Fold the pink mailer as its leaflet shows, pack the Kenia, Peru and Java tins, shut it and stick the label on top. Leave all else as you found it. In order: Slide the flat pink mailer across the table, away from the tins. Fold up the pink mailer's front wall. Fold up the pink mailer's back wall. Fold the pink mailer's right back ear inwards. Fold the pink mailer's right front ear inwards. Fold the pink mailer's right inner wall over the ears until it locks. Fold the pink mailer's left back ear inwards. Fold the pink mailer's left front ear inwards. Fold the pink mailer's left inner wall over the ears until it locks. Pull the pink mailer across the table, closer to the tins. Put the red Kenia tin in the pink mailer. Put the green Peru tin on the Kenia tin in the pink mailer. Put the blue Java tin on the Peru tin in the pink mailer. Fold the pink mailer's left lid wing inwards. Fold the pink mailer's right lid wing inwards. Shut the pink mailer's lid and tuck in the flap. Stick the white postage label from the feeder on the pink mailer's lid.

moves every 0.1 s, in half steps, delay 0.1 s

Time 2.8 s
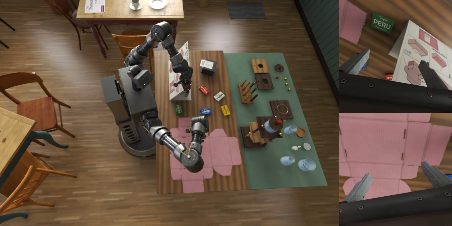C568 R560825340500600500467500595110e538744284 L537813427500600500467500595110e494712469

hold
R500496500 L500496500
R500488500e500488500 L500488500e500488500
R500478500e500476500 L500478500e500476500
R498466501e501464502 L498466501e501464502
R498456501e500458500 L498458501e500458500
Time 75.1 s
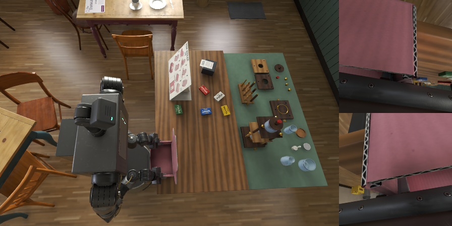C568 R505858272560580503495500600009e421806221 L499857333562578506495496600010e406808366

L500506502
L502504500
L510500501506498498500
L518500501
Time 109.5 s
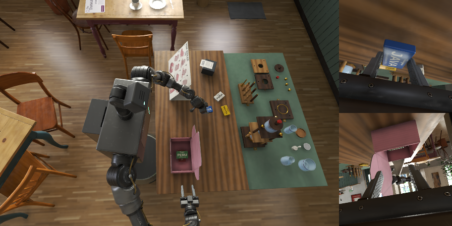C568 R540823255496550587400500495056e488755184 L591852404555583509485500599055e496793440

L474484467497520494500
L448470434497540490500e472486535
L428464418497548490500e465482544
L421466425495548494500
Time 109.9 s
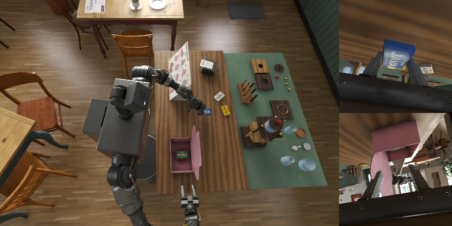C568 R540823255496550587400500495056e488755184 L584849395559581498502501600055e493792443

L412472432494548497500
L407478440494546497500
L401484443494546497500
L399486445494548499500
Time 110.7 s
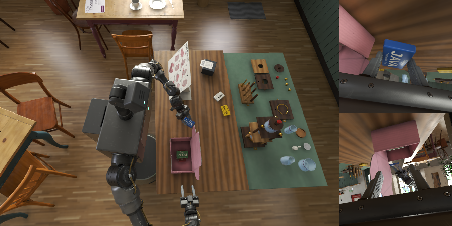C568 R540823255496550587400500495056e488755184 L546841370547577456563506577055e479785457

L452488401500548500500
L472488393502544498500
L489488390504540500500
L497488390504538500500
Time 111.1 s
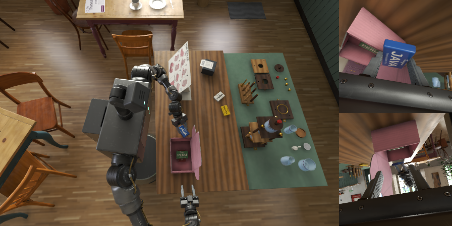C568 R540823255496550587400500495056e488755184 L537839349531577444585505553055e487789450

L506492393506536499500
L508496392506536497500
L508504394508536497500
L503514401510536499500
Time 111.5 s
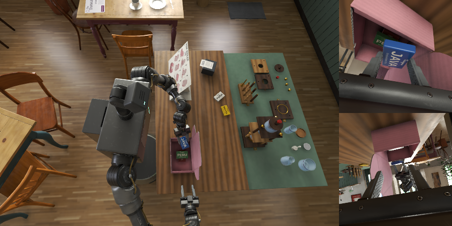C568 R540823255496550587400500495056e488755184 L538837327517579441595502530055e505795431

L492530414510538499500
L482544430510536499500
L484560462508524499500
L492566487
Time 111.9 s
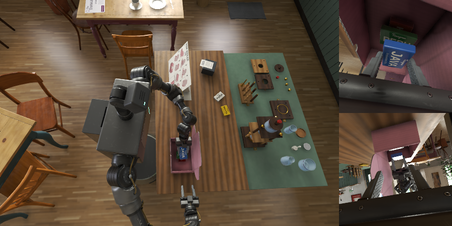C568 R540824254496550587400500495056e488755184 L537844311503583444600500505055e517795411

L498554502
L498532504
L500514502
hold
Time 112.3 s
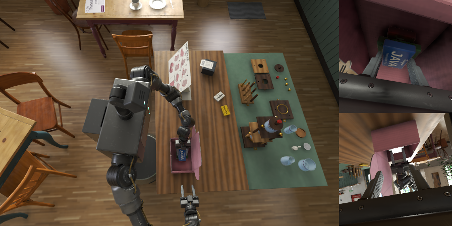C568 R540823255496550587400500495056e488755184 L536853310502583444600500503055e514797409

hold
hold
hold
R507486511500500502468 L498508502500500500513
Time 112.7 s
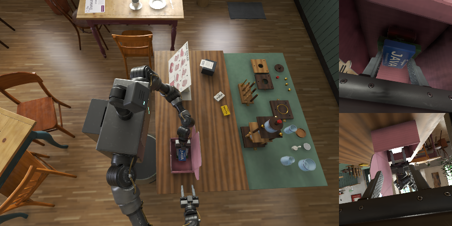C568 R540823255496550587400500495056e488755184 L536853310502583444600500503055e514797409

R514472520502502502500 L498502502
R521464526504502502500 L498466502
R519464524506500499500 L503426508500498500493
R519462526506500499500 L505426544
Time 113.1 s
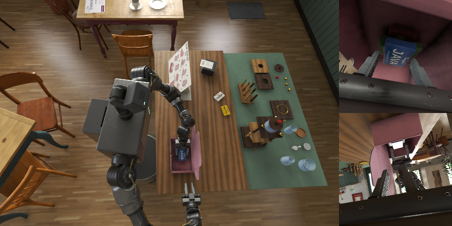C568 R543818258496548588400500496024e489754184 L536849310502583444600500503068e515797409

R517464526506500499500 L506456586498498498500e506474584
R519464528506500501500 L503472610496500496500
R518466530506500501500 L499474615494500497500
R519464528506500501500 L497472613494500497500
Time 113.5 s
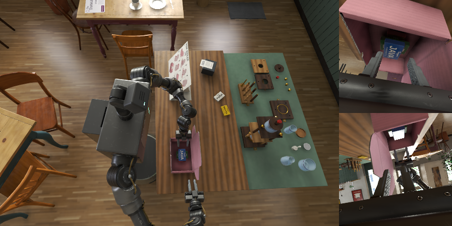C568 R546811264496544590400499496024e491754185 L537840327504582442600498504056e516792423

R519466524506500499500 L501468611492500497500
R519466524506500499500 L508466606490502499500
R517468526506500501500 L518464603488502499500
R517468526506500501500 L539462594484502500500
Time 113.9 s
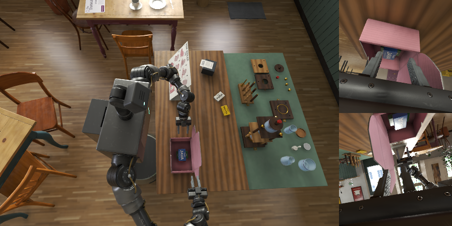C568 R550804269496541591400500496024e494754186 L538833349505578438600497504056e509784446

R517470524506500501500e517494506 L558460582482502500500
R516472520506500499500 L582460561480500502500
R516474518 L595462541478498503500
R516476518504500500500 L603466516476498503500
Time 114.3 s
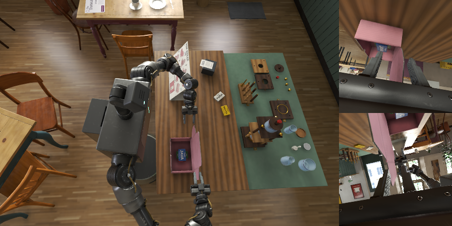C568 R554797274496537593400499496024e498753188 L553824365504568427600498504056e507771460

R514476518504500502500 L602468496472500501500
R512478517 L585474470468500502500
R512480515502500500500 L561480451466500502500
R510482513 L518490444470500501500
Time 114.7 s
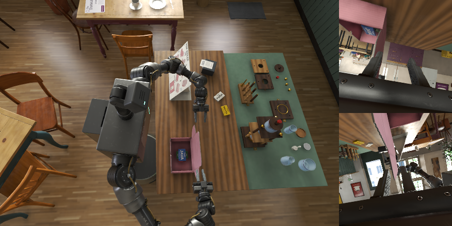C568 R557793277496535593400499496024e500753189 L569819362504553415600500504056e514772455

R507486511502502500500 L486498449476500501500
R503490508 L478502468
L489498489496500498500
hold
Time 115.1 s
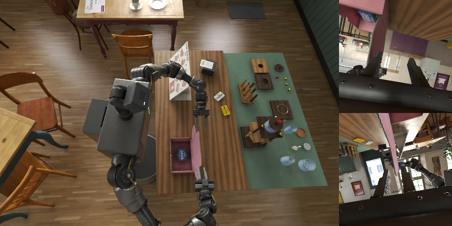C568 R558791279496534594400499496024e501753190 L569818354503541409600501504056e514778449

hold
hold
hold
hold
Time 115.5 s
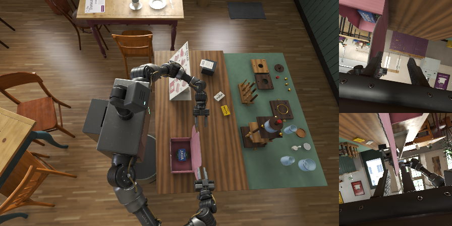C568 R558791279496534594400499497024e501753190 L568818354503541409600501504056e513778449

R498500498
hold
hold
hold
R504500498500500502500 L504502498498500502500
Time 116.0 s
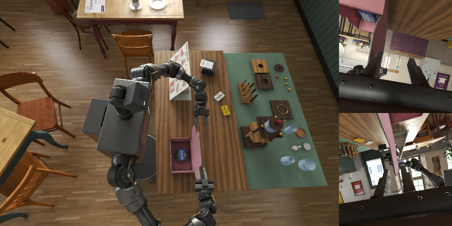C568 R558791279496534594400499497024e501753190 L568818354503541409600501504056e514778449

R508502503500500504500 L506502495498500504500
R506512538
R500526572 L502502500500500502500
R496530585
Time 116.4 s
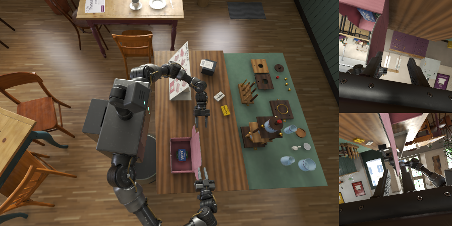C568 R559792281496534594400497497024e503754192 L569818353502540409600503504056e515778448

R496524573500500500476 L500500502
R497512543
hold
hold
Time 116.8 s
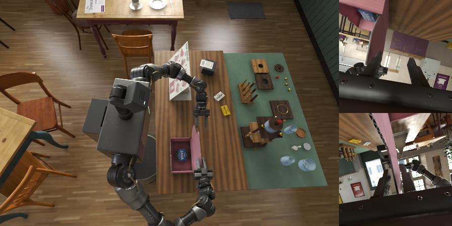C568 R558797296495534594400497496024e506761199 L569819354502540408600503504056e515778448

hold
hold
R500500500
hold
